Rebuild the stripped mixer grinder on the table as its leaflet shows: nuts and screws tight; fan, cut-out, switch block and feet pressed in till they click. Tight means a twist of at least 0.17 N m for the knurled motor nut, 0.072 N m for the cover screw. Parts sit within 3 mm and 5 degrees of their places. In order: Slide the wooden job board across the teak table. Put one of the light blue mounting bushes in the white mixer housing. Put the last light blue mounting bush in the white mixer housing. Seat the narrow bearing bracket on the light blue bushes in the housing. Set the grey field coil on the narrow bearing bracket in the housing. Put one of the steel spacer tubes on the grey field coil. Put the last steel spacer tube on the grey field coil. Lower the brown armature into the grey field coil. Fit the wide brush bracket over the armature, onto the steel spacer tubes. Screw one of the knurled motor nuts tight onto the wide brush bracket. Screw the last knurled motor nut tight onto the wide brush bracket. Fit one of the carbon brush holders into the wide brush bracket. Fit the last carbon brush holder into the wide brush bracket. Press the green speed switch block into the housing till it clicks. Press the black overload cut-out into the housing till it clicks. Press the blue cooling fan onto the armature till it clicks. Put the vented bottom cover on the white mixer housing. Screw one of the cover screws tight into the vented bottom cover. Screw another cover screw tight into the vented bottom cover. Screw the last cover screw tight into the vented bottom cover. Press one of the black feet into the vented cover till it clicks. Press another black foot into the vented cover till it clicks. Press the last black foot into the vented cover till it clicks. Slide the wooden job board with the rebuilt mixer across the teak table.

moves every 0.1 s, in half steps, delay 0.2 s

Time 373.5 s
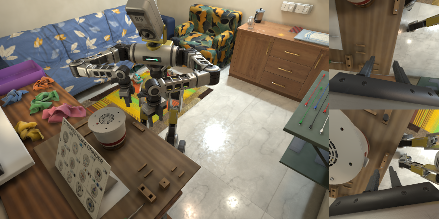C542 R444682466500600500509500600027e376633490 L486673418500600500575500566050e553621445

R502550511502430499500
R502562506500432500500e501524502
R499570503500432500500
R500576500500430500500
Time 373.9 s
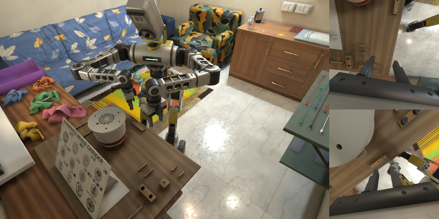C542 R445691469500600500458500591030e376638490 L486673418500600500575500566050e553621445

R500576500500432500500
R501568502500440500500
R500558500500452500500
R500546500500470500500
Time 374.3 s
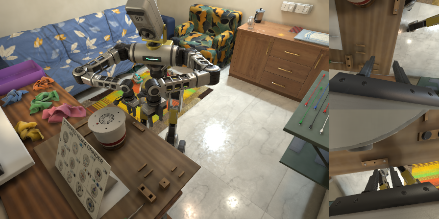C542 R445707469500600501419500559030e376644491 L486673418500600500575500566050e553621445

R500534500500484500500
R500520500
hold
hold
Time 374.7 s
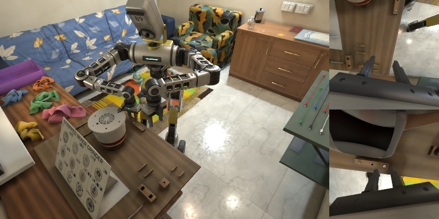C542 R445717469500600501407499537030e377649491 L486673418500600500575500566050e553621445

hold
R498510501499500498500
R497520502
R497524502
R500522500
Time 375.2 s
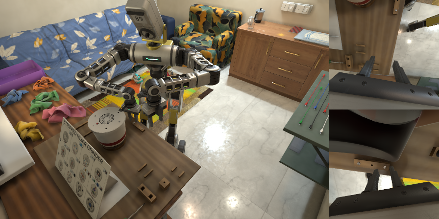C542 R445719469500600500407500536030e377650491 L486673418500600500575500566050e553621445

R500516500
R500512500
hold
hold
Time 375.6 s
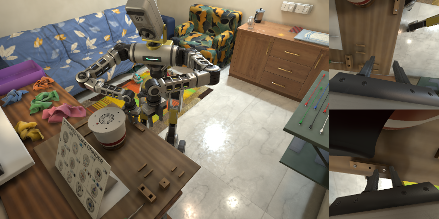C542 R444723469500600500407500536030e378652492 L486673418500600500575500566050e553621445

hold
R503500501498500501470
hold
hold
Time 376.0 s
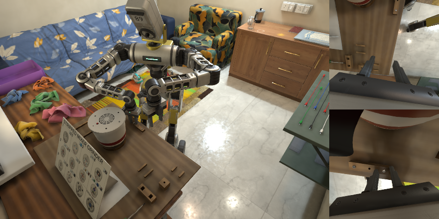C542 R444724469500600500407500536030e378652492 L486673418500600500575500566050e553621445

hold
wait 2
R500482500
R500464500
R499446498500496500500
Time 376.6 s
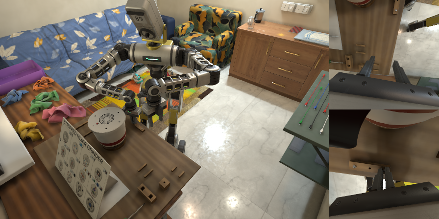C542 R445724470500600500407500536007e378652492 L486673418500600500575500566050e553621445

R499432498500490500500
R500412500500486500500
R501398502500484500500
R500392500500484500500
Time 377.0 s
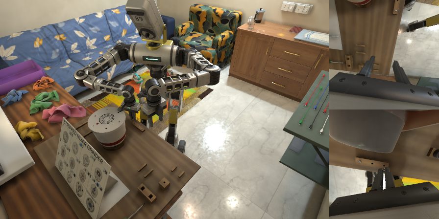C542 R445711469500600499405500532007e376644491 L486673418500600500575500566050e553621445

R497392499501482502500
R489394495503478501500e493438505 Le500502500
R478398489502472499500
R453418477500464500500
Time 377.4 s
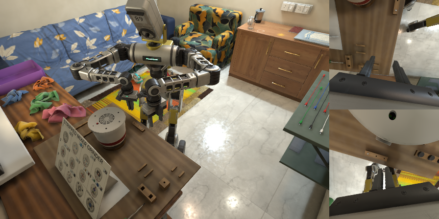C542 R444691469500600499402500521007e375635491 L486673418500600500575500566050e553621445

R426444466500456500500
R408472459501452502500
R405492456501452502500
R415502461500458500500
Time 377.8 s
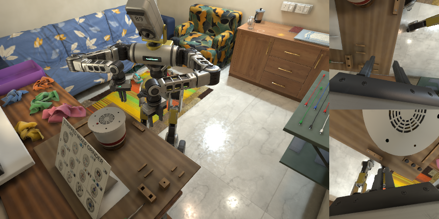C542 R435673465501600499400501495007e370627497 L486673418500600500575500566050e553621445

R430504468498466501500
R451508478498476501500
R472514488499486503500
R488512494
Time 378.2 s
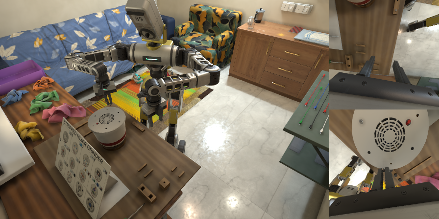C542 R417672457501600500406501465007e364629505 L486673418500600500575500566050e553621444

R496504498500498500500
hold
hold
hold
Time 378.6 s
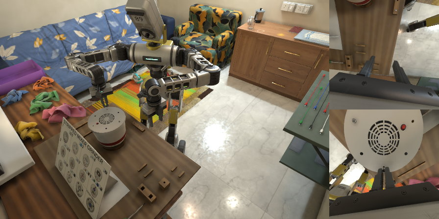C542 R413674455500600500409500459007e363630507 L486673418500600500575500566050e553621444

R503504501
R503508501
R500512500
R500512500
R500510500
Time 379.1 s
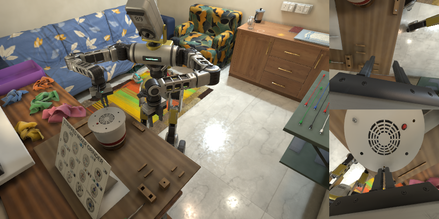C542 R413675455500600500409500459007e363630507 L486673418500600500575500566050e553621444

R500510500
R500510500
R500510500
R500510500
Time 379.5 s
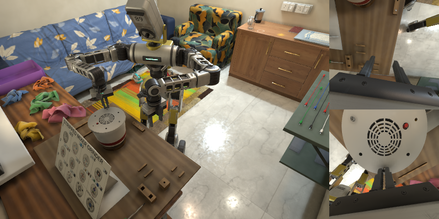C542 R413677455500600500409500459007e363631507 L486673418500600500575500566050e553621444

R500510500
hold
hold
R502504499500532500500e500496500
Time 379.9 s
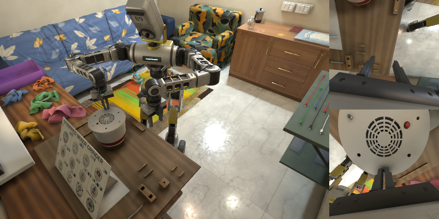C542 R413679455500600500409500459007e363632507 L486673418500600500575500566050e553621444

R502504499500566500500
R502504499500592500500
R502504499500608500500
R502504499500614500500e500496500
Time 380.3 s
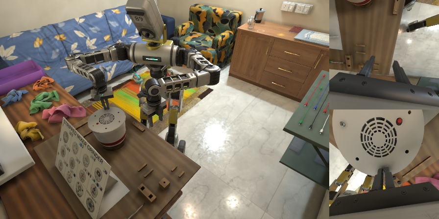C542 R413679455500600500402500481007e363632507 L486673418500600500575500566050e553621444

R502504499500614500500
R502504499500614500500
R502504499498616501500
R502504499498616501500
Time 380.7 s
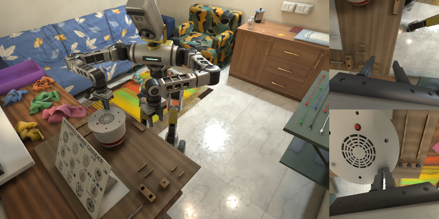C542 R413679455500600500418500557007e363631507 L486673418500600500575500566050e553621444

R502504499500614500500e500494500
R502504499499614498500
R501504497499616498500
R499504498500616500500
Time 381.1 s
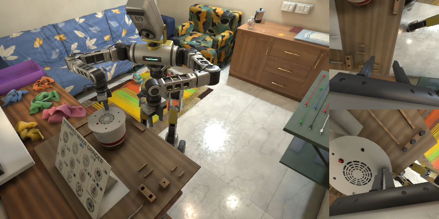C542 R413679455499600500488500599007e364631506 L486673418500600500575500566050e553621444

R500504500500614500500
R500504500500614500500
R500504500500616500500e502492499
R500504500500616500500
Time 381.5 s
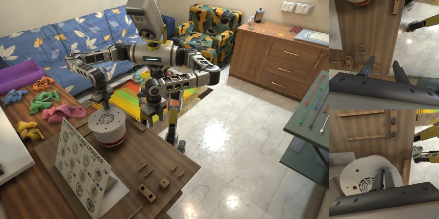C542 R413679455500600500566500575007e364630506 L486673418500600500575500566050e553621445

R500504500500614500500
R500504500500614500500
R500504500500614500500
R500504500500616500500
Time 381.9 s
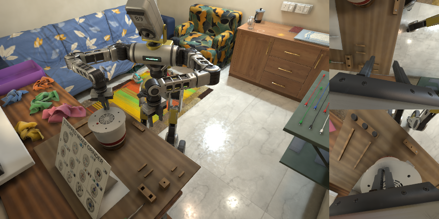C542 R413679455500600500600500502007e363629507 L486673418500600500575500566050e553621444

R500504500500616500500e498494504
R500504500500614500500
R500504500500614500500
R500504500500616500500
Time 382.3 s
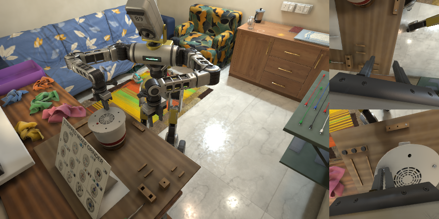C542 R413679455501600500568500427007e363629507 L486673418500600500576500566050e553621444

R500504500500612500500
R500504500500594500500e502496499
R502504499500570500500
R502504499500540500500
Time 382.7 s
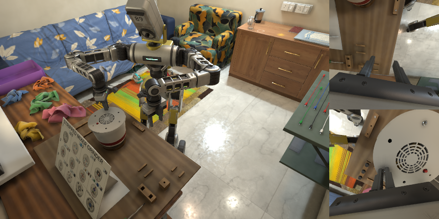C542 R413679455500600500492500400007e363629507 L486673418500600500575500566050e553621445

hold
hold
hold
R500500500
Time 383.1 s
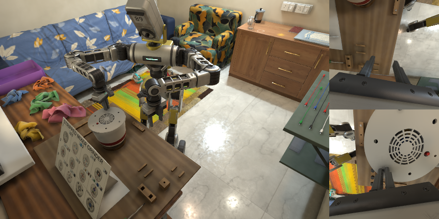C542 R413679455500600500460500408007e363628507 L486673418500600500575500566050e553621444

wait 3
R500500500500500500510
R500500500500500500506
hold
hold
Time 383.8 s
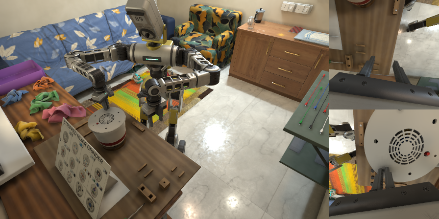C542 R413679455500600500460500408007e363628507 L486673418500600500575500566050e553621445

R502502499500488500500
R502502499500458500500
R502502499500428500500
R500502500500404500500
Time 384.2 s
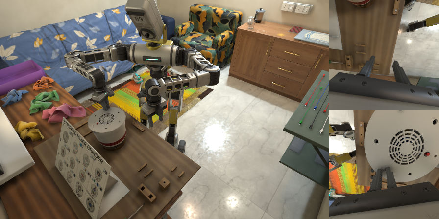C542 R413679455500600500463500407013e363628507 L486673418500600500575500566050e553621444

R500500500500390500500
R500500500500384500500
R500500500500384500500e500498500
R500500500500384500500
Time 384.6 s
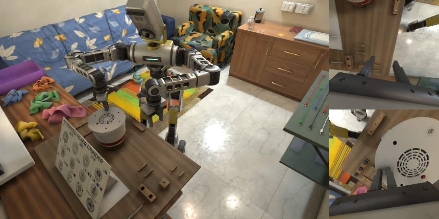C542 R413680455500600500527500404013e363629507 L486673418500600500575500566050e553621444

R500500500500384500500
R500500500500384500500
R500500500500386500500
R500500500500386500500
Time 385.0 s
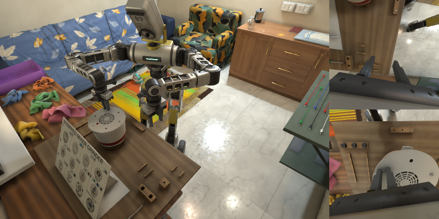C542 R413680455500600500591500458013e363630507 L486673418500600500575500566050e553621444

R500500500500384500500e500500500
R500500500500384500500
R500500500500384500500
R500500500500384500500
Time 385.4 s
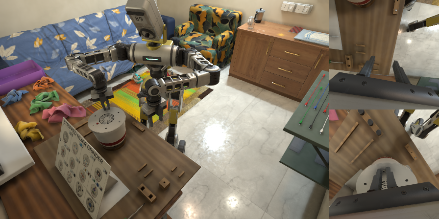C542 R413680455500600500592500540013e363631507 L486673418500600500575500566050e553621444

R500500500500384500500e502496499
R500500500500386500500
R500500500500386500500
R500500500500384500500
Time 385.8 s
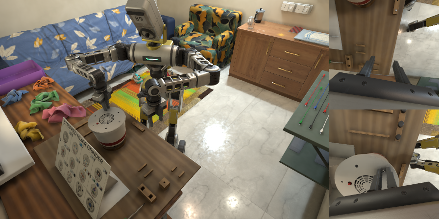C542 R413680455500600500530500595013e363631507 L486673418500600500575500566050e553621444

R500500500500384500500
R500500500501384502500
R500500500501384502500
R500500500500386500500e502498499
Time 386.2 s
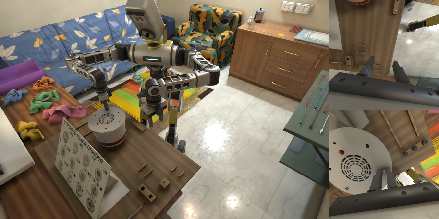C542 R413679455500600499439500580013e363632507 L486673418500600500575500566050e553621444

R500500500500386500500
R500500500500384500500
R500500500500392500500
R500500500500412500500
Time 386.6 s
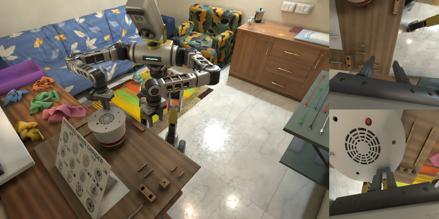C542 R413679455500600499402500518013e363632507 L486673418500600500575500566050e553621444

R500500500500438500487
R500500500500470500500
hold
hold
